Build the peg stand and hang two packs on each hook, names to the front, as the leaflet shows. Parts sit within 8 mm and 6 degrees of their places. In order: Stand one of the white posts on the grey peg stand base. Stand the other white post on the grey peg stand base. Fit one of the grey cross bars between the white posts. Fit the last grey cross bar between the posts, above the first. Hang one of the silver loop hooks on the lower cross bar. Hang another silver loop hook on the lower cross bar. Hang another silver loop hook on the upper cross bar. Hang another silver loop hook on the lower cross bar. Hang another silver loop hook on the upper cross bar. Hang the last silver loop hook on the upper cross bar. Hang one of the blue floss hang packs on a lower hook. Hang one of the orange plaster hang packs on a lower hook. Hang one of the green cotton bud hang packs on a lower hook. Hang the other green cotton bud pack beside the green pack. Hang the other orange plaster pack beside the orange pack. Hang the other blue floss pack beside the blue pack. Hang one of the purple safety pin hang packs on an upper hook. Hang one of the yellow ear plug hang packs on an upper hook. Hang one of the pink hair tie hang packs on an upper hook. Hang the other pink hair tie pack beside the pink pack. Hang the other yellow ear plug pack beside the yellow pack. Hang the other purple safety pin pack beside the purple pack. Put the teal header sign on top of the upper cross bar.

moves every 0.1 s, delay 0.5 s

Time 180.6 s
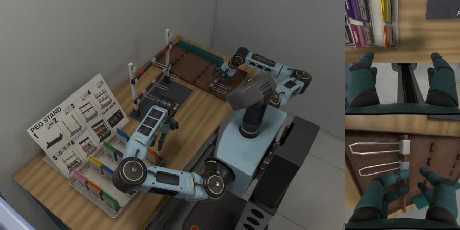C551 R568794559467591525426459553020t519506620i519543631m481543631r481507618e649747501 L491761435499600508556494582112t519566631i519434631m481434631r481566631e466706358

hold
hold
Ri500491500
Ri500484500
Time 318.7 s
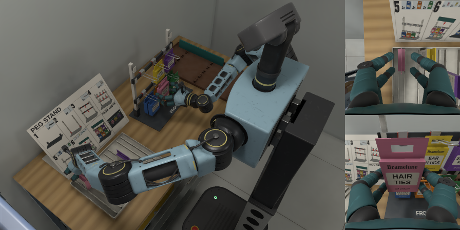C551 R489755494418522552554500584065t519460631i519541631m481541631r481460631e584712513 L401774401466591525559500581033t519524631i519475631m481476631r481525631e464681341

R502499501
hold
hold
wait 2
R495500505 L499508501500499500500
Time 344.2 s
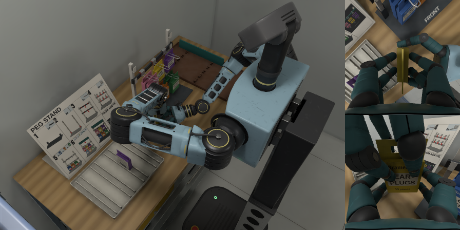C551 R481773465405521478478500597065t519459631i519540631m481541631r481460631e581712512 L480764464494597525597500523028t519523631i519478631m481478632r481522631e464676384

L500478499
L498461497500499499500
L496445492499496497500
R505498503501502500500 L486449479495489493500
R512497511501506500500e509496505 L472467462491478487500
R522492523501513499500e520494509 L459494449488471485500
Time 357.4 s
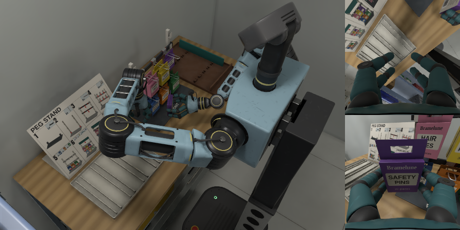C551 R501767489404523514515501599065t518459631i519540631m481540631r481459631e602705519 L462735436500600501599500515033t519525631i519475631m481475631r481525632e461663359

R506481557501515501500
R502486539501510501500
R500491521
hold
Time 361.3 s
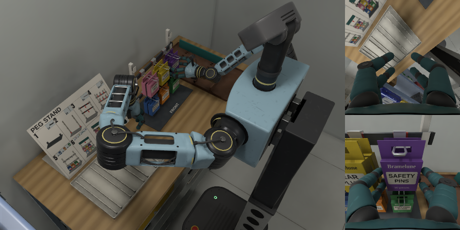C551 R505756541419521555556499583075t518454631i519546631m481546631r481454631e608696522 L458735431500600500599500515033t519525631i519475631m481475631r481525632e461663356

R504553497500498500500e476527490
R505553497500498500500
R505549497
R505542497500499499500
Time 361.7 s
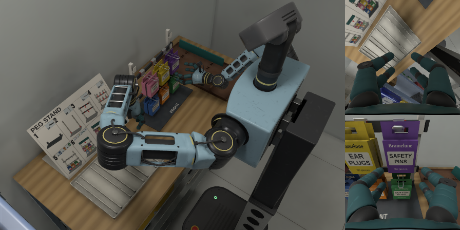C551 R512764536419521555556500583075t518454631i519546631m481546631r481454631e610698521 L458735431500600500599500515033t519525631i519475631m481475631r481525632e461663356

R503530498
R502517499
hold
hold
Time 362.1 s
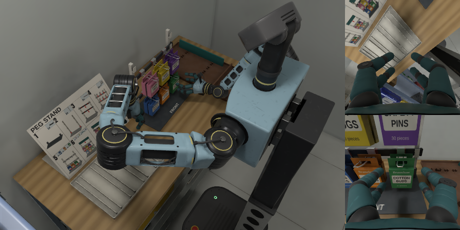C551 R513782536417520553554500584075t518454631i519546631m481546631r481454631e603707518 L458735431500600500599500515033t519525631i519475631m481475631r481525632e461663356

hold
hold
R491500504t500497500i500502500m500502500r500498500
R482501508500501500500
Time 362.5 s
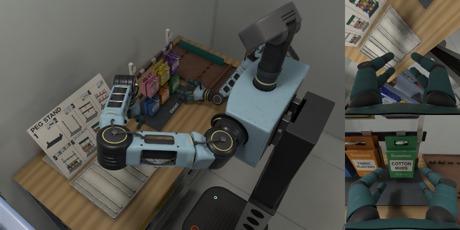C551 R514792535417520552553499585075t518454631i519546631m481546631r481454631e598714513 L458735431500600500599500515033t519525631i519475631m481475631r481525632e461663356

R476501512t500498500
R477500512e480504497
R479499512
R483499510
R489499507
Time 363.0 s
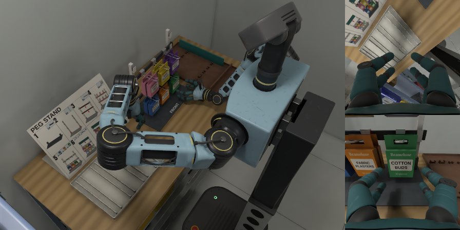C551 R513792536417521552553499585077t518453631i519546631m481546631r481454631e598714513 L458735431500600500599500515033t519525631i519475631m481475631r481525632e461663356

hold
hold
hold
hold
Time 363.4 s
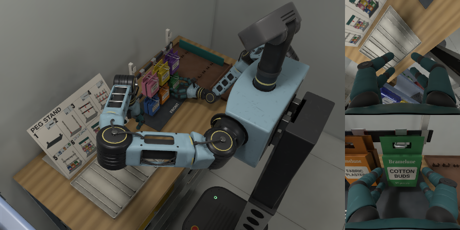C551 R505792541418521553554499584079t518452631i519547631m481547631r481453631e591716511 L458735431500600500599500515033t519525631i519475631m481475631r481525632e461663356

Rt500505500i500496500m500496500r500504500
hold
Rt500505500i500496500m500496500
Rt500505500i500496500m500496500r500504500
Rt500505500i500496500m500496500r500504500
Rt500505500i500496500m500496500r500504500
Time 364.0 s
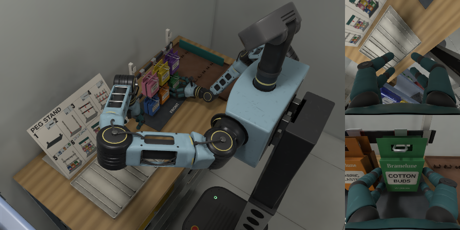C551 R503792542418521553554500584079t518452631i519547631m481547631r481453631e590716511 L458735431500600500599500515033t519525631i519475631m481475631r481525632e462663356

Rt500499500i500501500m500501500r500504500
Rt500501500i500500499m500500499r500500499
Rt500504500i500494500m500494500r500505500
Rt500508499i500488499m500488499r500510499
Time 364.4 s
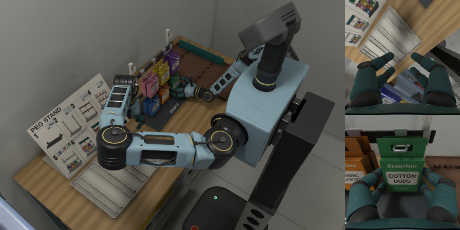C551 R503792542418521553554500584070t518458631i519543631m481544631r481456631e590716511 L458735431500600500599500515033t519525631i519475631m481475631r481525632e462663356

hold
Rm500490500
Ri500490500
Rt500506500
hold
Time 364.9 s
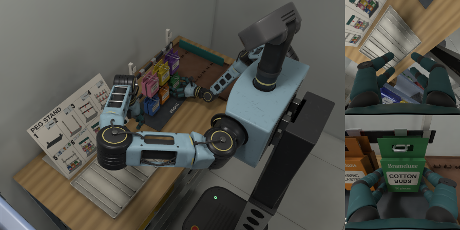C551 R503792542418521553554500584066t518460631i519542631m481542631r481460631e590716511 L458735431500600500599500515033t519525631i519475631m481475631r481525632e462663356

hold
R500498499
hold
R499497500
R498498500
R498499500
hold
R500500499
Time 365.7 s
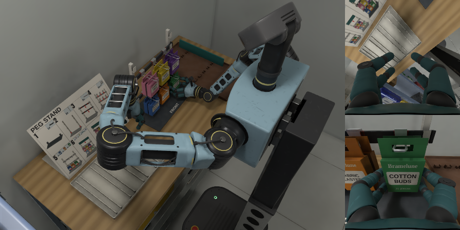C551 R503792542418521553554500584065t518461631i519542631m481541631r481460631e590716511 L458735431500600500599500515033t519525631i519475631m481475631r481525632e462663356

hold
hold
hold
Rt500503500i500495500m500495500r500505500
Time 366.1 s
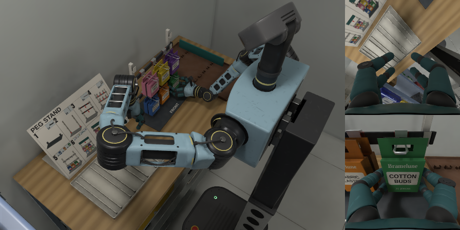C551 R502792542418521553554500584065t518461631i519542631m481541631r481460631e590716511 L458735431500600500599500515033t519525631i519475631m481475631r481525632e462663356

Rt500499500i500499500m500499500r500499500
Rt500498500i500502500m500502500r500498500
Rt500496500i500504500m500504500r500496500
Rt500494500i500506500m500506500r500495500
Rt500495500
Rt500498500i500501500m500501500
Rr500499500
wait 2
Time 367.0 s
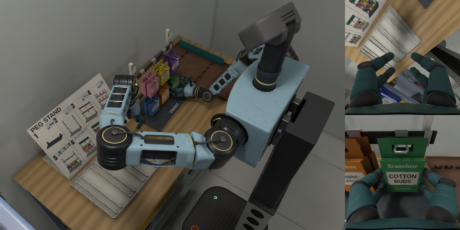C551 R502792542418521553554500584071t518457631i519544631m481544631r481457631e589716511 L458735431500600500599500515033t519525631i519475631m481475631r481525632e462663356

R505499496
R514499490
R524499483
R531498478
R527495472498500498500e520492507
R514488467497500495500e515487509
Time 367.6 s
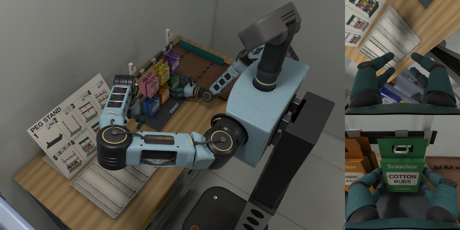C551 R502792542418521553554500584076t518454631i519547631m481546631r481454631e590716511 L458735431500600500599500515033t519525631i519475631m481475631r481525632e462663356

R500481463495500492500
R489477462494500491500
R484476461493499490500
R482475461493499489500
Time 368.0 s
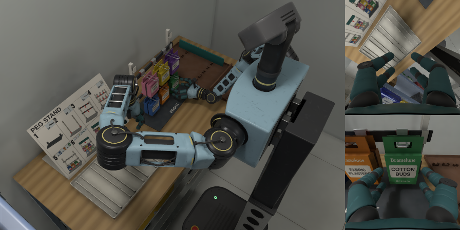C551 R510792537418521553554499584076t518454631i519547631m481546631r481454631e597715513 L458735431500600500599500515033t519525631i519475631m481475631r481525632e462663356

R483476463493499490500
R485479467494500491500e490492505
R489484475495500493500e490494504
Re492496503
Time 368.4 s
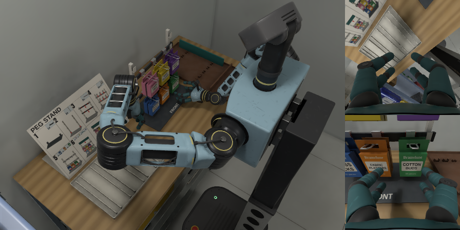C551 R510786525421531552555500584076t518454631i519546631m481546631r481454631e599710516 L458735431500600500599500515033t519525631i519475631m481475631r481525632e461663356

hold
hold
hold
R497500502t500506500i500494500m500494500r500506500
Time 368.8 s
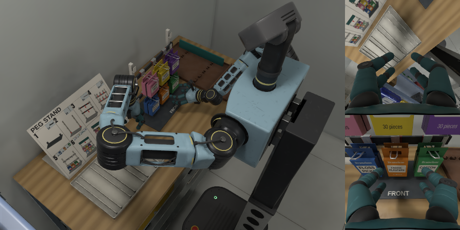C551 R505780514424543549554500584076t518454631i519546631m481546631r481454631e598708517 L458735431500600500599500515033t519525631i519475631m481475631r481525632e461663356

R493500504t500512500i500488500m500488500r500512500
R490500506t500512500i500488500r500512500
R489501506t500512500i500488500m500489500r500512500
R489501507t500512500i500488500m500488500r500512500
